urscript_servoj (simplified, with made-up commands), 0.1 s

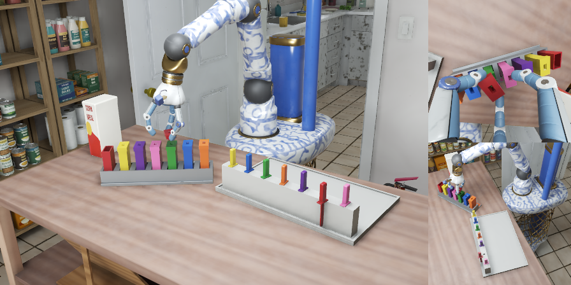R joints -20 19 -24 92 0 60 96, 558 -24 1131, 18 -14 -97, -16 -98 11, 54, tips 0 -35 147, 28 16 146, -32 19 147. Torso joints 581. Base. Camera 1478 846 1611, -74 -55 -38, -59 81 -4
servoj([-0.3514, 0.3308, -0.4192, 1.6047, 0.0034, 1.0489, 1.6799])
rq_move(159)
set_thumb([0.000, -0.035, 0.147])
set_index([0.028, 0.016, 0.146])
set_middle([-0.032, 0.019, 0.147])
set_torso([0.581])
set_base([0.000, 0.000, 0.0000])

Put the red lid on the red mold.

servoj([-0.2490, 0.4318, -0.4470, 1.4658, 0.0568, 1.0889, 1.6561])
rq_move(194)
set_thumb([0.000, -0.028, 0.145])
set_index([0.023, 0.013, 0.145])
set_middle([-0.024, 0.012, 0.144])
set_base([0.000, 0.000, 0.0001])
